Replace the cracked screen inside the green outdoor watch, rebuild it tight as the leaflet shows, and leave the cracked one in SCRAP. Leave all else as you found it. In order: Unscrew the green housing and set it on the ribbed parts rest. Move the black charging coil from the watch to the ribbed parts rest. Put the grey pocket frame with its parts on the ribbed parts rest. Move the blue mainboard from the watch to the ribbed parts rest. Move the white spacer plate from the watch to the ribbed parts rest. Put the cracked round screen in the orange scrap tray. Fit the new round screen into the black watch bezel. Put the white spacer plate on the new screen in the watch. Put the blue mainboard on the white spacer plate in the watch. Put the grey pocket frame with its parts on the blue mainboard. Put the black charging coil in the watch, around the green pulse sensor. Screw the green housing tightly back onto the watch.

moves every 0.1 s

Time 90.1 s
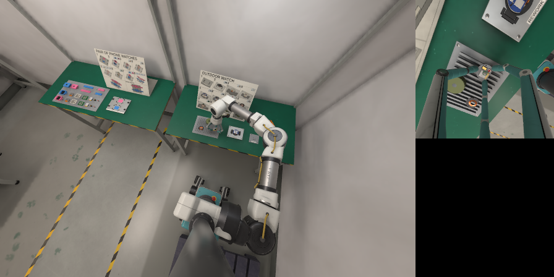C570 R512748362500600500472500404037t500476700i523513700m479512700e573650301

Ri490494497m510494497
Rt500507498i491495497m510494497
Rt500508498i489494497m511494497
Rt500509497i488493496m513493496
Rt500510497i486492496m514492495
Rt500511497i485491496m515491495
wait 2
R499500500
R499499500
R499498500
R499496499
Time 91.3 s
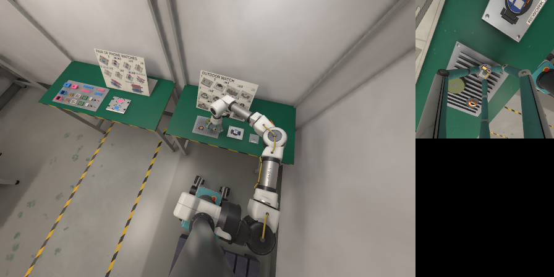C570 R512748362500600500472500404032t500479699i521512699m480511699e573650301

R499493499t500509498i487493496m513493496
R499491499t500507498i490494497m511494497
R499490499
R499492498
hold
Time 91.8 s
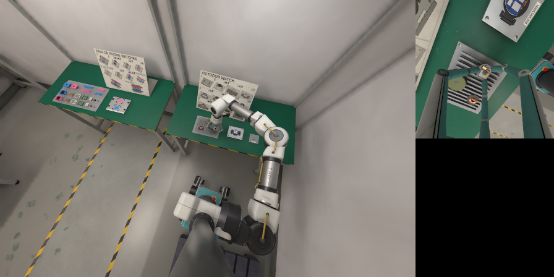C570 R512745362500600500472500404032t500479699i521512699m480511699e574649301

hold
hold
hold
R500494499
R504489499
R514483497500499500500e512489495
